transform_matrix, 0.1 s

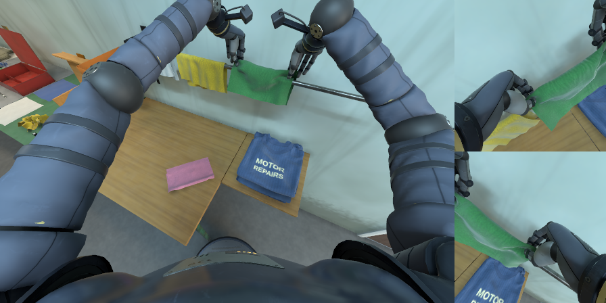R 632 -247 1282, 12 4 -99, 92 -38 10, 2, tips 16 42 122, 20 57 124, 4 60 124, -12 57 121, -28 59 109. L 728 -72 1282, 4 -12 -99, -83 56 -10, 0, tips 16 -41 122, 21 -56 125, 4 -57 124, -13 -53 121, -27 -56 109. Base. Head -3 54. Camera 123 -4 1553, 58 -3 -81, -5 -100 0
right matrix: 0.378 0.918 0.122 0.632 0.922 -0.385 0.039 -0.247 0.083 0.098 -0.992 1.282; gripper: 0.002; thumb: 0.016 0.042 0.122; index: 0.020 0.057 0.124; middle: 0.004 0.060 0.124; ring: -0.012 0.057 0.121; little: -0.028 0.059 0.109
left matrix: -0.563 -0.825 0.041 0.728 -0.823 0.555 -0.123 -0.072 0.078 -0.103 -0.992 1.282; gripper: 0.000; thumb: 0.016 -0.041 0.122; index: 0.021 -0.056 0.125; middle: 0.004 -0.057 0.124; ring: -0.013 -0.053 0.121; little: -0.027 -0.056 0.109
base: 0.000 0.000 0.000
head: -0.049 0.951

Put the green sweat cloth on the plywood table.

right matrix: 0.377 0.918 0.122 0.631 0.922 -0.384 0.039 -0.246 0.083 0.097 -0.992 1.284; gripper: 0.000; thumb: 0.016 0.046 0.120; index: 0.020 0.054 0.123; middle: 0.004 0.059 0.124; ring: -0.012 0.056 0.121; little: -0.027 0.059 0.109
left matrix: -0.563 -0.825 0.041 0.728 -0.822 0.555 -0.123 -0.072 0.078 -0.103 -0.992 1.284; thumb: 0.016 -0.048 0.120; index: 0.021 -0.052 0.123; middle: 0.004 -0.055 0.123; ring: -0.013 -0.052 0.121; little: -0.027 -0.055 0.109
head: -0.048 0.951
